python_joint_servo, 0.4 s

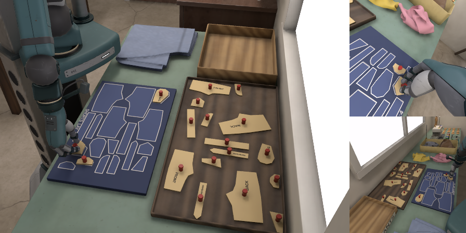R joints 36 15 133 19 26, 379 -198 42, -12 42 -90, 46 -78 -42, 7, tips 15 36 125, 24 57 126, 7 58 126. Torso joints 556. Base. Camera 1023 -493 738, -50 55 -67, 74 67 0
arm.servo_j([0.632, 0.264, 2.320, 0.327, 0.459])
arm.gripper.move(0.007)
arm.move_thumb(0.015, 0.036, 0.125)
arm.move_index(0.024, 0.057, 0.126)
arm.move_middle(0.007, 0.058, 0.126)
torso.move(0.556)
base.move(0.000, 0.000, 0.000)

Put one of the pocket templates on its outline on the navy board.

arm.servo_j([0.625, 0.273, 2.319, 0.318, 0.462])
arm.gripper.move(0.009)
arm.move_thumb(0.016, 0.033, 0.125)
arm.move_index(0.024, 0.059, 0.126)
arm.move_middle(0.007, 0.060, 0.126)
